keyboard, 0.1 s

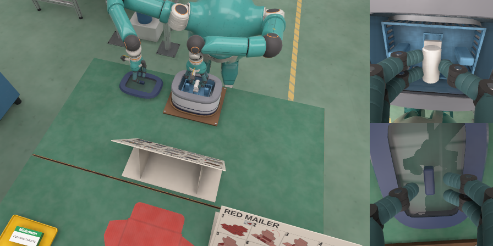R -231 1043 907, 0 100 1, 30 -1 95, 29, tips 0 -24 145, 12 22 146, -12 22 146. L 60 957 800, 6 100 -1, -95 6 29, 16, tips 0 16 145, 12 -17 146, -12 -16 146. Base. Camera 1100, 0 86 52, 100 0 0

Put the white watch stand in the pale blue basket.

L> f7 x14
